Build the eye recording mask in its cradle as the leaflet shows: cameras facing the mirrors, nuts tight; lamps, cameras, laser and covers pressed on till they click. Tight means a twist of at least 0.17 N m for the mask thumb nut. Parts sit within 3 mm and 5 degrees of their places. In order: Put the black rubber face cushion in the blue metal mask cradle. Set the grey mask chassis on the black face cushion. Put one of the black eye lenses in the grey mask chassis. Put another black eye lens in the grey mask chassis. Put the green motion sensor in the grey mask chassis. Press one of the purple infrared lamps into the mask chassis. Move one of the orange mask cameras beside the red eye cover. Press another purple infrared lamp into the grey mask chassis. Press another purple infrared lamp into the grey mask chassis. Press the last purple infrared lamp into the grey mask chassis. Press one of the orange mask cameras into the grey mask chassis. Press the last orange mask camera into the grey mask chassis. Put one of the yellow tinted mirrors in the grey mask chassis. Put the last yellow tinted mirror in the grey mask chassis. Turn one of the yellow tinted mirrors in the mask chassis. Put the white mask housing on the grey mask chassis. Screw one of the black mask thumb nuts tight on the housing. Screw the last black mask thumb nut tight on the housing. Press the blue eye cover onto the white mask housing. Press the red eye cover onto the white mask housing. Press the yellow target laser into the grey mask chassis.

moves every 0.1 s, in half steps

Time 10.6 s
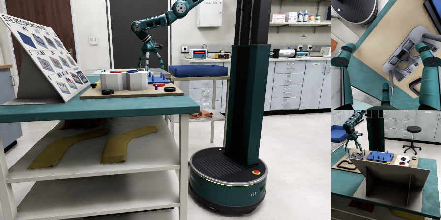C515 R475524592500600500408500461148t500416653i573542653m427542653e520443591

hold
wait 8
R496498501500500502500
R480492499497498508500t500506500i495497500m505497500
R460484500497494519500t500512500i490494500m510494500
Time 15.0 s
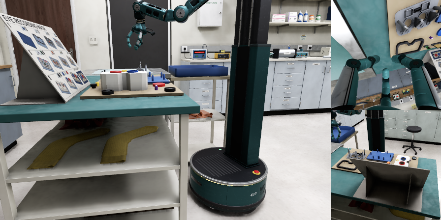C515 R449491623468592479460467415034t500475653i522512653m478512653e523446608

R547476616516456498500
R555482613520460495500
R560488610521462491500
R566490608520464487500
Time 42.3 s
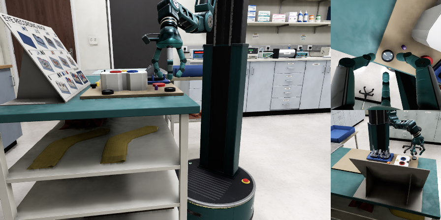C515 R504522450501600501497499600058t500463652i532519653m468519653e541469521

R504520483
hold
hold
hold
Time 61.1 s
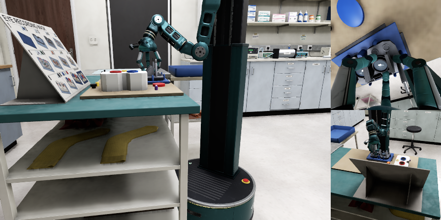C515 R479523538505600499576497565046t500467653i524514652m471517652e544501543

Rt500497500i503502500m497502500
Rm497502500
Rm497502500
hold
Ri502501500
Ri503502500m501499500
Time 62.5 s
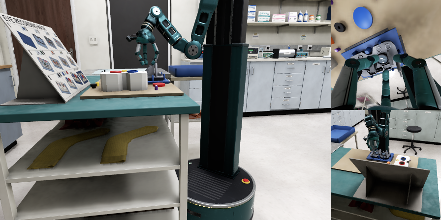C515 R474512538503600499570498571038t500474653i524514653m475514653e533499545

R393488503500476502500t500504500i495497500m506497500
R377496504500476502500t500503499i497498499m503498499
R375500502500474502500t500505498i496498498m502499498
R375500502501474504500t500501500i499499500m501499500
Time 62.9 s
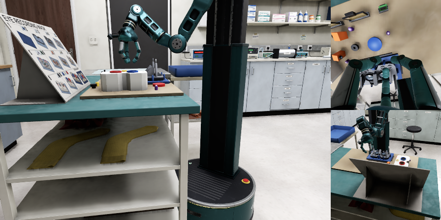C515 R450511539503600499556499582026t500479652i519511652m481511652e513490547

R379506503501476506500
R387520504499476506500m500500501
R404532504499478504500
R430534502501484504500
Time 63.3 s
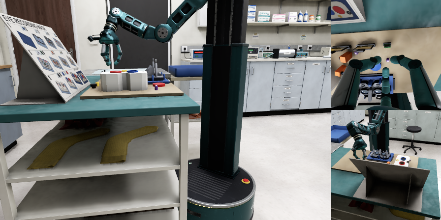C515 R427515540502600499541500591026t500479653i519511653m482511653e496477549

R460528502501490504500
R484518500501494504500
hold
hold
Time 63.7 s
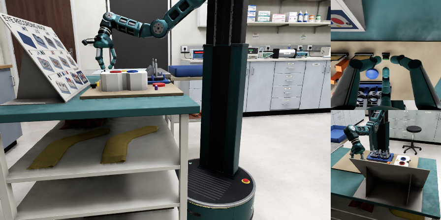C515 R422518540500600500537500593026t500479653i519511653m482511653e492473549

hold
R500524500
R498544500
R500546500
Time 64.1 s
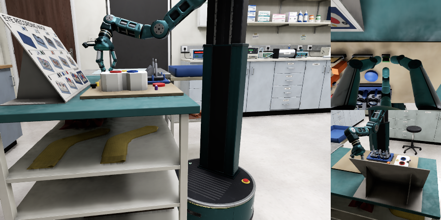C515 R422523540500600500537500593026t500479653i519511653m482511653e493474549

R500532500
R500518500
hold
hold
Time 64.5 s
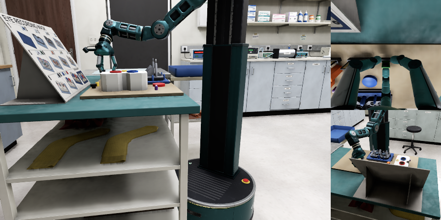C515 R422527540500600500537500593026t500479653i519511653m482511653e493474549

Rt500503500i497499500m503498500
Rt500506500i496497500m505497500
hold
Rt500506500i495497500m505497500
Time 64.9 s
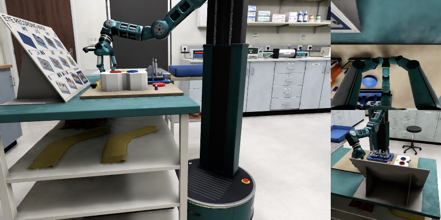C515 R422527540500600500537500593017t500484653i515509653m486508653e493474549

Rt500506500i495497500m505497500
Rt500505500i495497500m505497500
Rt500501499i499499499m502499499
Rt500504497i495497497m506497496
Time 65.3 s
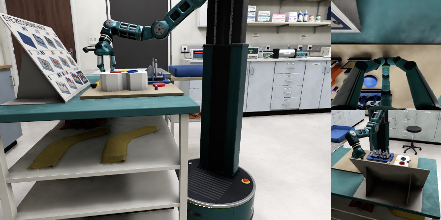C515 R422527540500600500537500593010t500487653i512507653m488507653e493474549

Rt500507496i492495495m510494494
Rt500509496i490494494m511493493
hold
hold
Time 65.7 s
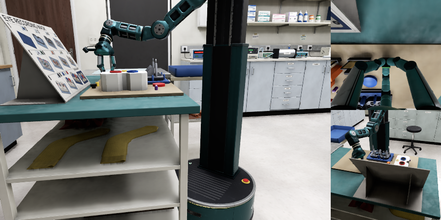C515 R422527540500600500537500593007t500489652i510506651m489506652e493474549

R502496500
R500486500e500488500
R500472500i492496496e500470500
R500456500e500456500
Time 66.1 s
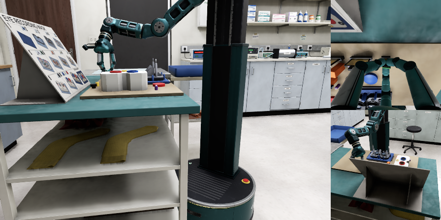C515 R421523540500600500537500593005t500490651i508505650m488507652e493471549

R502446500e500454500
R502444500i496498498m512493493e500456500
R500452500e500456500
R500458500e500456500
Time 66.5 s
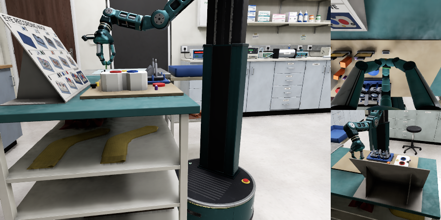C515 R422512540500600500537500593005t500490651i508505650m488507652e494462549

R500458500e500456500
R500458500e500456500
R500456500i495499498m512492493e500456500
R500458500i495499498m512492493e500456500
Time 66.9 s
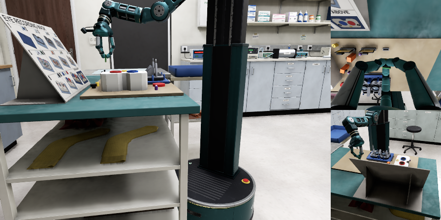C515 R422503540500600500537500593005t500490651i508505650m488507652e494453549

R500458500t499506497i495499498m512492493e500456500
R500468500t499506497i495499498m512492493e500458500
R500480500t499506497i495500498m512491493e500470500
Rt499506497i495500498m512491493
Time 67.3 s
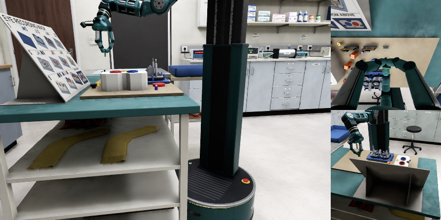C515 R422498540500600500537500593005t500490651i508505651m488507652e494444549

Rt499506497i495500498m512491492
Rt499506497i495500498m512491492
Rt499506497i496500498m512491492
Rt499506497i496501499m512491493
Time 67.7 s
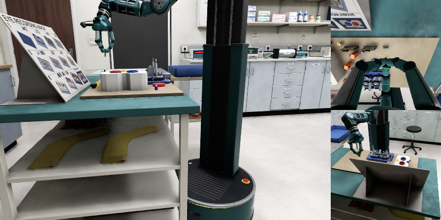C515 R422498540500600500537500593005t500490651i508505651m488507652e494444549

R516500496t499506497i496501499m512491493
R543500492t499506497i496501499m512491492
R579500485500500502500t499506497i496501499m512491492
R610500480t499505497i496501499m512491492
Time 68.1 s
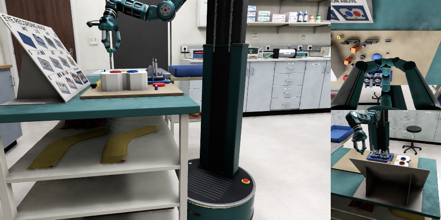C515 R433498538499600500537500593005t500490651i508505651m488507652e502452548

R628500477t499505497i496501499m512491492
R634500477500500500500t499505497i496501499m512491492
R634500475t499506497i496502499m512491492
R634502475500500500500t499505497i496502499m512490492
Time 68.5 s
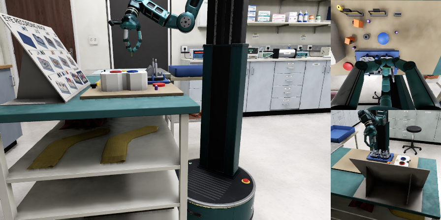C515 R460497533497600500537501593005t500490651i508505651m488507652e525466544

R632504475t499505497i496502499m512490492
R632506477502502500500t499505497i496502499m512490492
R614524479t499505498i496502499m512490492
R583554486500500500500t499505498i496502499m512490492
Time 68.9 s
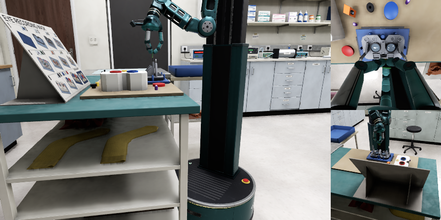C515 R485501528496600501538500593005t500490651i508505651m489507652e550472542

R549572491t499505498i496502499m512490492
R520570497500500500500t499505498i496502499m512490492
R504550499t499505497i496502499m512490492
R498524500t499505497i496502499m512490492
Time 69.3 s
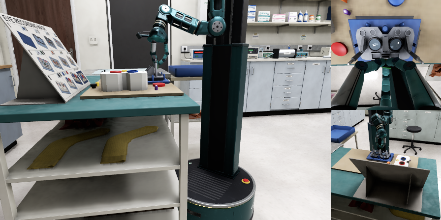C515 R489513527496600501538500593005t500490651i508505651m488507652e562472542

Rt499505497i496502499m512490492
Rt499505498i496502499m512490492
Rt499505498i496502499m512490492
Rt499505498i496502499m512490492
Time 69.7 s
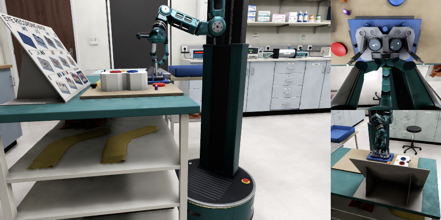C515 R489513527496600501537501593005t500490651i508505651m489507652e562472542

R500500500500498500500t499505498i496502499m512490492
R499506496505490495500t499505497i496502499m512490492
R497512494509480491500t499505497i496502499m512490492
R497520494509480491500t499505497i496502499m512490492
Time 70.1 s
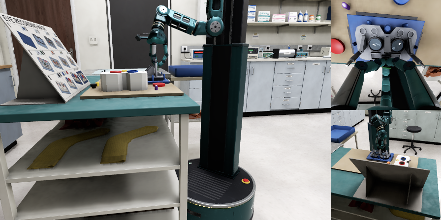C515 R489515527500600505529496596005t500490651i508505651m489507652e559472542

R500526498505488493500t499505498i496502499m512490492
R502526500501494496500t499505498i496502499m512490492
R500520500t499505498i496502499m512490492
R500510500t499505498i496502499m512490492
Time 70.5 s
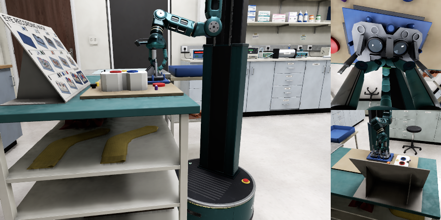C515 R489520527502600506525494597005t500490651i508505651m488507652e557472542

R500504500t499505497i496502499m512490492
Rt499505497i496502499m512490492
Rt499505497i496502499m512490492
Rt499504498i497502499m509492494
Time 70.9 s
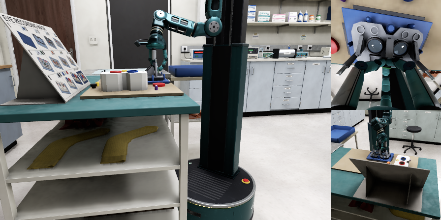C515 R489520527502600506525494597005t500490651i508505651m488507652e558472542

Rt500501500i499501500m503497499
Rt500499500i501500500m499500500
Rt500499500i501501500m499501500
Rt500498500i502501500m499501499
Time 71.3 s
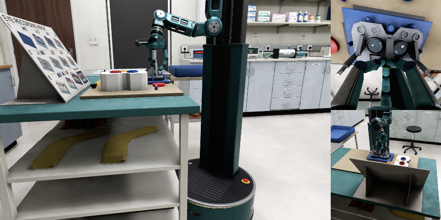C515 R489520527502600506525494597008t500489651i509505651m486508653e558472542

Rt500497500i503502500m499501499
Rt500493500i506503500m496503499
Rt500493501i506504501m495503500
Rt500494501m497502501
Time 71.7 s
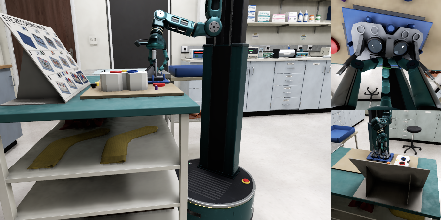C515 R489520527502600506525494597020t500482652i515508651m483510652e558472542

Ri504502502
Ri502501501
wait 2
R500474500500502500500
R498450498500506502500t500501500i499499500m502499499
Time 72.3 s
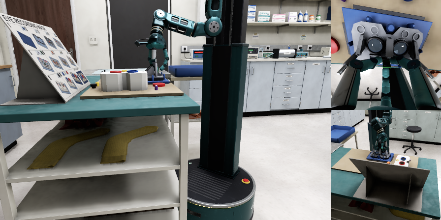C515 R489519527502600506525494597023t500480652i517510653m482510653e557472542

R485444496500514502500
R469454492498522500500m501499500
R433470483498530500500
R397486474498536502500
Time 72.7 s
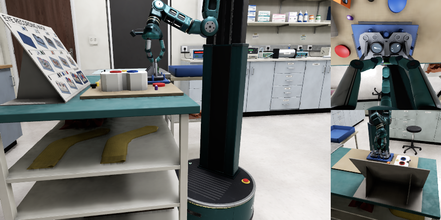C515 R482509525502600505539495592021t500481652i516509653m483510653e550472541

R374496468496540503500
R370500466496540503500
R370508466497542505500
R374520468497542505500
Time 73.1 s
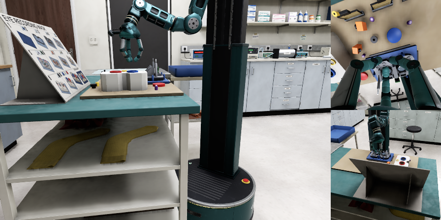C515 R456509518502600503564497577021t500481652i516509652m483510653e529468538

R387542472497540505500
R404560476497538505500
R431560482499530504500
R454544488499520504500
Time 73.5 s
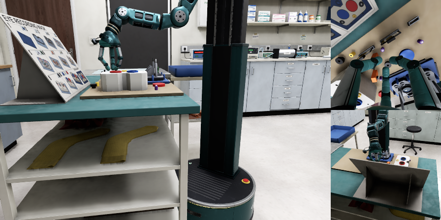C515 R435519513502600501582498557021t500481652i516509652m484510653e514461534

R477524495499510504500
hold
hold
hold
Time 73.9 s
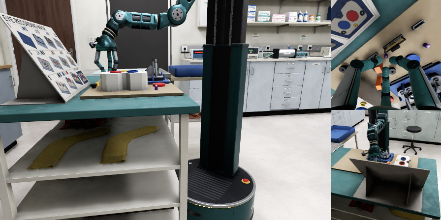C515 R432522512500600500585500553021t500481652i516509652m484510653e512459534

R500524502
R500544502
R502546500
R500532500
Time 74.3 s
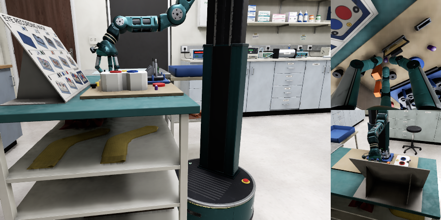C515 R433529513500600500585500553021t500481652i516509652m484510653e511459534

R500518500
hold
R502500500
Rt500503500i498499500m503498500
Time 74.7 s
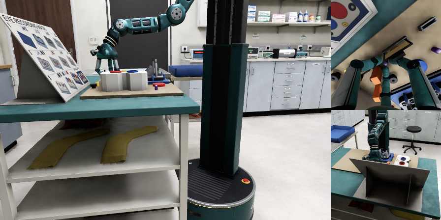C515 R433531513500600500585500553021t500481652i516509652m484510653e511459533

Rt500505500i496497500m505497500
Rt500505500
Rt500505500i495497500m505497500
Rt500505500i496497500m504497500
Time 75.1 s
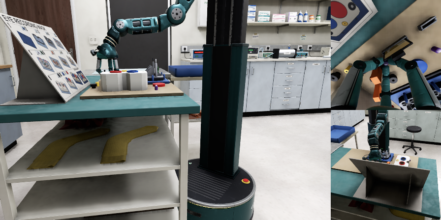C515 R433531512500600500585500553011t500486652i512507653m488507653e511459533

Rt500504498i494497497m506496497
Rt500509495i488493492m513493492
Rt500513492i483490488m518490487
hold
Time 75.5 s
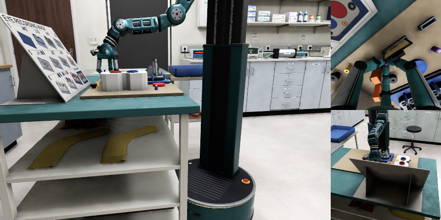C515 R433531513500600500585500553007t500488652i510506652m490506652e511459533

Rt500513493i483490489m517490488
hold
hold
R508480499
